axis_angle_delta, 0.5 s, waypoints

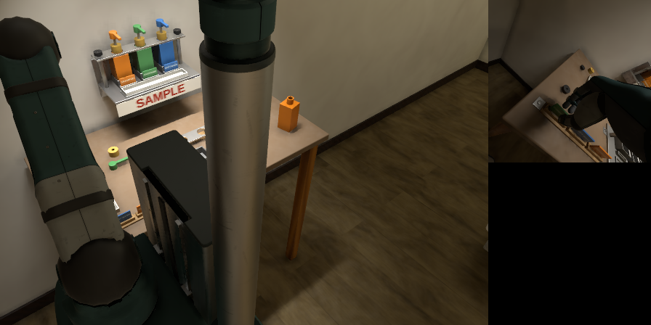R 15 -381 891, -12 0 -99, 1 -100 0, 14, tips 15 32 125, 21 61 126, 4 61 126. Base. Camera 85 369 1720, -45 -58 -67, -80 60 2

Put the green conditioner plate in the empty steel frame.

position: 0.1 0.0 -0.6; rotation: 0.03 -0.14 0.99 0.2; gripper: 0.0; thumb: 0.0 0.9 0.0; index: 0.0 -1.0 0.0; middle: 0.0 -1.0 0.0
base: 0.0 0.0 0.0
